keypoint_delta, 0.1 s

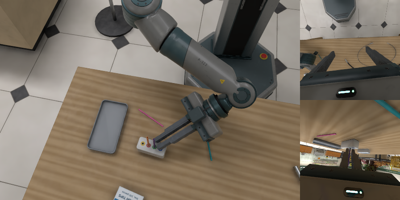R -2 708 215, -79 50 -34, 40 0 -92, 11. L 478 487 322, 0 100 0, 99 0 -12, 128. Camera 761, -4 89 44, 100 4 0

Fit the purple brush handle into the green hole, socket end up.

R523488511485500536517500462 L500500501501499499501499499
